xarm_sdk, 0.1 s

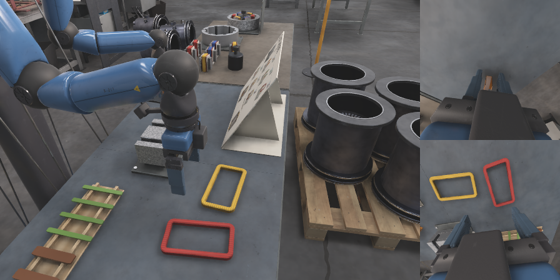R 529 -307 168, 0 0 -100, -13 -99 0, 94. L 315 316 26, 0 0 -100, -94 -35 0, 36. Base. Camera 640 -744 583, -10 79 -60, 99 11 -3
right.set_servo_cartesian([529.4, -306.6, 167.6, 179.9, 0.2, -7.6])
right.set_gripper_position(850)
left.set_servo_cartesian([315.1, 316.4, 26.2, -179.8, 0.0, -69.5])
left.set_gripper_position(323)
base.move(0.0, 0.0, 0.0)

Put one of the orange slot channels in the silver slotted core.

right.set_servo_cartesian([529.6, -306.5, 167.6, 179.9, 0.2, -7.6])
left.set_servo_cartesian([315.2, 316.5, 25.9, -179.8, 0.0, -69.5])
left.set_gripper_position(0)
base.move(0.1, 0.1, 0.0)
